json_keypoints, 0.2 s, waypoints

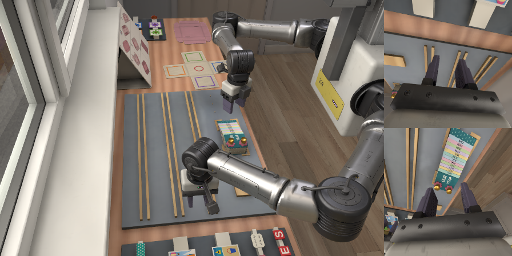R 399 -29 173, 0 0 -100, -82 -58 0, 50. L 553 318 115, 0 0 -100, 100 5 0, 35. Base. Camera 638 891 894, -8 -74 -66, -100 8 3
{"right": {"points": [399.1, -28.8, 292.9, 427.6, -8.7, 172.9, 370.9, -48.9, 172.8]}, "left": {"points": [553.2, 318.0, 234.5, 580.3, 319.3, 114.5, 525.7, 316.6, 114.6]}, "base": [0.0, 0.0, 0.000]}

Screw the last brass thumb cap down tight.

{"right": {"points": [399.8, -30.1, 293.7, 428.3, -10.2, 173.7, 371.6, -50.5, 173.7]}, "left": {"points": [552.4, 318.7, 234.4, 580.1, 319.3, 114.5, 525.5, 316.6, 114.4]}, "base": [0.0, 0.3, 0.000]}
